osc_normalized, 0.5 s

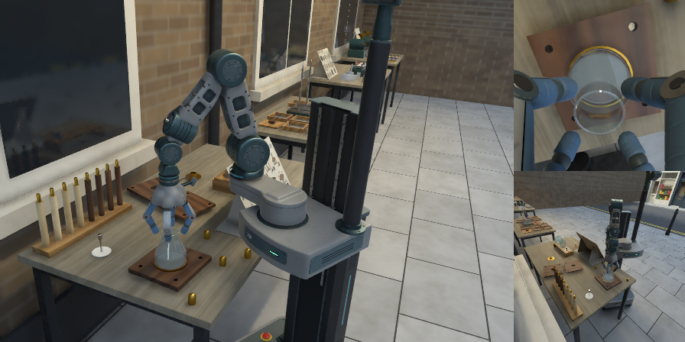R 314 -236 145, 0 0 -100, 58 81 0, 65, tips 0 -42 158, 42 0 158, 0 42 157, -42 0 158. Base. Camera 868 791 835, -61 -69 -39, -77 64 6

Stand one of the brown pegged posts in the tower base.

[0.135, -0.347, 0.548, -0.001, 0.005, -0.416, 0.53, 0.000, 0.052, -0.007, -0.055, 0.000, -0.007, 0.000, -0.061, -0.007, 0.060, 0.000, -0.007, 0.000, 0.000, 0.000]
